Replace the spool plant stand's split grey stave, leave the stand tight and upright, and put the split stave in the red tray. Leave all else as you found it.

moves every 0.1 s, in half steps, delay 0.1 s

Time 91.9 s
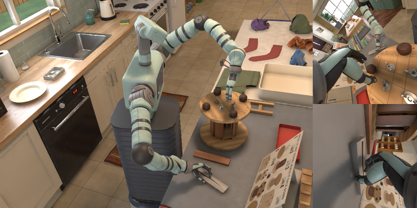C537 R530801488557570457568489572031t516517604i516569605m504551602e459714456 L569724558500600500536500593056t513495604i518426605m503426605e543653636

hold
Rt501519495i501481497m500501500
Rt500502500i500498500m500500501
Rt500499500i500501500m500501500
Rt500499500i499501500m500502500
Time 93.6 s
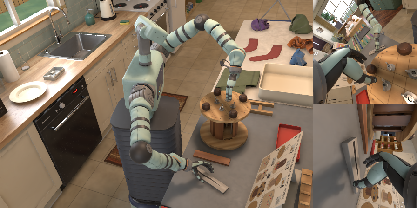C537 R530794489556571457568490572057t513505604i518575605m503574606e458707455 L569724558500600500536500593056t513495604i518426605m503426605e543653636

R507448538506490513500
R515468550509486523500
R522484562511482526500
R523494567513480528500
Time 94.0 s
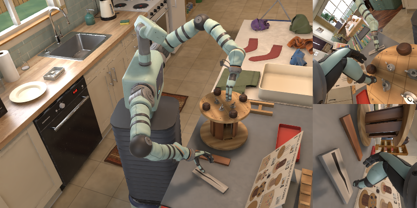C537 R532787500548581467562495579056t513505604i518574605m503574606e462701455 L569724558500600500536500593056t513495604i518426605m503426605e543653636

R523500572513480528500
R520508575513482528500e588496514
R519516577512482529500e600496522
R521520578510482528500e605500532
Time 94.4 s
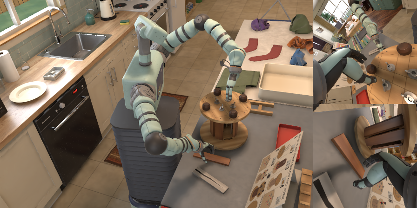C537 R537790516533593482550499587056t513505604i518574605m503574606e480701458 L569724558500600500536500593056t513495604i518426605m503426605e543653636

R516518563509486523500e588494530
R507506530
R499498509501498503500
hold
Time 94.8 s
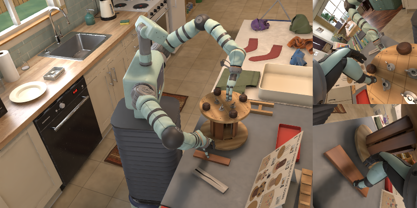C537 R539793525524596488544501590056t513505604i518574605m503574606e491700463 L570724558500600500536500593056t513495604i518426605m503426605e543653636

hold
hold
hold
hold
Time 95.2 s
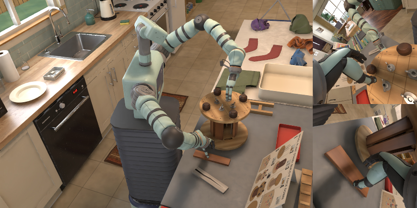C537 R539793525524596488544501590056t513505604i518574605m503574606e492700463 L569724558500600500536500593056t513495604i518426605m503426605e543653636

hold
hold
R496520502501500498500
R493542503
R494542501
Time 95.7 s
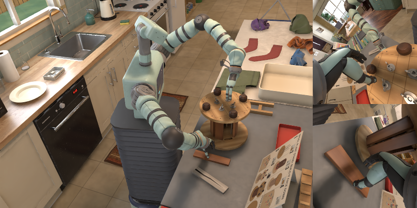C537 R539796525525596488544500590056t513505604i518574605m503574606e491705463 L569724558500600500536500593056t513495604i518426605m503426605e543653636

R497532501
R498516503
hold
hold
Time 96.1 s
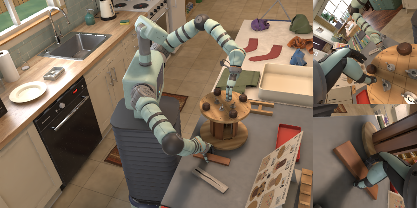C537 R538802525525596488544500590056t513505604i518573605m503574606e491709463 L569724558500600500536500593056t513495604i518426605m503426605e543653636

Rt500503500i500497500m500497500
Rt500506500i500495500m500495500
Rm500495500
Rt500505500i500495500m500495500
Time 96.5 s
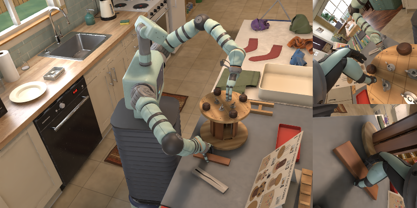C537 R538802525525596488544500590048t513509604i517570605m504569606e491710463 L569724558500600500536500593056t513495604i518426605m503426605e543653636

Rt500505500i500495500m500495500
Ri500495500m500495500
Rt500499500i500495500m500500499
Rt500501500i500499500m500499499
Rt501516498i500491499m500494499
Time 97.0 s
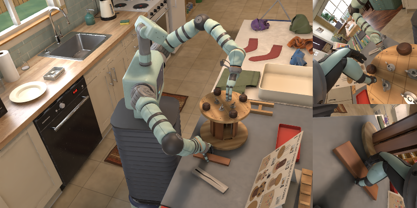C537 R538802525525596488544500590044t513510604i517566605m504567605e491710463 L569724558500600500536500593056t513495604i518426605m503426605e543653636

Rt502531493i500483497m500489498
Rt503539486i500475493m500486496
Rt503537487
Rt503538486i499473492m500483495
hold
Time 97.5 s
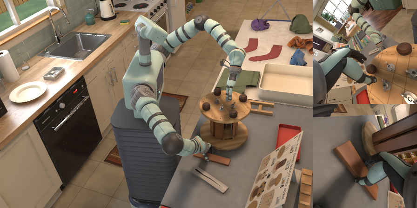C537 R538802525525596488544500590040t513514604i518566605m503566605e491710463 L569724558500600500536500593056t513495604i518426605m503426605e543653636

hold
hold
hold
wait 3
R499476502 Lt500501500i500499500m501499500
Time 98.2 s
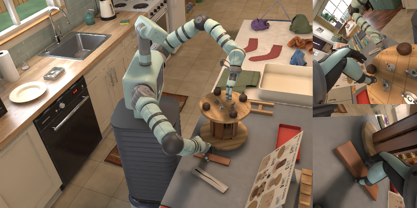C537 R538802525525596488544500590040t513514605i516566605m502566605e491709463 L569724558500600500536500593056t513495604i518426605m503426605e543653636

R502452501502502501500
R513440494511506509500
R529434488522512517500
R545436482532518523500
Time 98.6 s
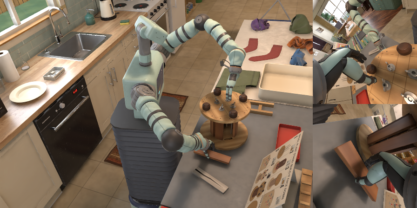C537 R540792524520598493547497588039t514513605i516566605m502565605e492697463 L569724558500600500536500593058t512496604i518425605m504425605e543653636

R556440477540522531500
R560444474541524532500t501538486m502485496e554432542
R557446475541524532500e539464532
R547450478543522533500e526492519
